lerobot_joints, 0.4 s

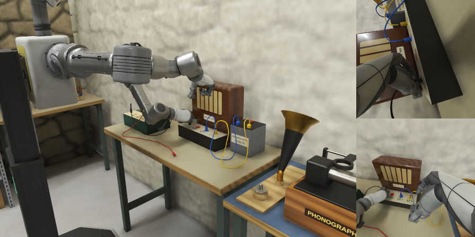R joints 21 92 -31 127 67 -35 69, 574 -359 301, 5 50 -86, 100 -9 1, 20, tips 16 25 122, 17 76 123, 7 47 80, -11 44 71. L joints 76 6 -118 71 3 -71 63, 713 -100 86, 73 50 -47, -59 80 -7, 2, tips 17 -36 122, 19 -61 123, 7 -48 68, -11 -47 60. Torso joints 810. Base. Camera -186 -1340 610, 52 79 -31, 82 -56 -5
{"right_j1.pos": 20.9, "right_j2.pos": 91.8, "right_j3.pos": -30.8, "right_j4.pos": 127.3, "right_j5.pos": 66.6, "right_j6.pos": -35.3, "right_j7.pos": 69.3, "right_grip.pos": 19, "right_thumb_x.pos": 15.5, "right_thumb_y.pos": 25.4, "right_thumb_z.pos": 122.4, "right_index_x.pos": 17.1, "right_index_y.pos": 76.3, "right_index_z.pos": 123.5, "right_middle_x.pos": 6.6, "right_middle_y.pos": 46.8, "right_middle_z.pos": 80.1, "right_ring_x.pos": -11.0, "right_ring_y.pos": 43.7, "right_ring_z.pos": 71.0, "left_j1.pos": 75.6, "left_j2.pos": 5.7, "left_j3.pos": -117.9, "left_j4.pos": 70.9, "left_j5.pos": 3.3, "left_j6.pos": -70.7, "left_j7.pos": 63.1, "left_grip.pos": 2, "left_thumb_x.pos": 17.3, "left_thumb_y.pos": -36.4, "left_thumb_z.pos": 122.2, "left_index_x.pos": 19.0, "left_index_y.pos": -61.3, "left_index_z.pos": 123.3, "left_middle_x.pos": 7.1, "left_middle_y.pos": -48.4, "left_middle_z.pos": 67.6, "left_ring_x.pos": -10.6, "left_ring_y.pos": -46.8, "left_ring_z.pos": 60.2, "t1.pos": 809.9, "forward.pos": 0.0, "left.pos": 0.0, "turn_left.pos": 0.0}

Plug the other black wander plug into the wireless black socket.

{"right_j1.pos": 20.8, "right_j2.pos": 91.8, "right_j3.pos": -30.8, "right_j4.pos": 127.3, "right_j5.pos": 66.6, "right_j6.pos": -35.2, "right_j7.pos": 69.4, "right_grip.pos": 20, "right_thumb_x.pos": 15.8, "right_thumb_y.pos": 25.3, "right_thumb_z.pos": 122.4, "right_index_x.pos": 16.9, "right_index_y.pos": 76.3, "right_index_z.pos": 123.4, "right_middle_x.pos": 6.6, "right_middle_y.pos": 46.8, "right_middle_z.pos": 80.2, "right_ring_x.pos": -11.0, "right_ring_y.pos": 43.7, "right_ring_z.pos": 71.1, "left_j1.pos": 75.7, "left_j2.pos": 5.7, "left_j3.pos": -115.4, "left_j4.pos": 74.6, "left_j5.pos": 4.5, "left_j6.pos": -73.2, "left_j7.pos": 63.1, "left_grip.pos": 11, "left_thumb_x.pos": 16.3, "left_thumb_y.pos": -30.1, "left_thumb_z.pos": 122.0, "left_index_x.pos": 18.1, "left_index_y.pos": -69.9, "left_index_z.pos": 122.9, "left_middle_x.pos": 7.1, "left_middle_y.pos": -47.4, "left_middle_z.pos": 72.6, "left_ring_x.pos": -10.6, "left_ring_y.pos": -44.8, "left_ring_z.pos": 64.7, "t1.pos": 810.0, "forward.pos": 0.0, "left.pos": 0.0, "turn_left.pos": 0.0}
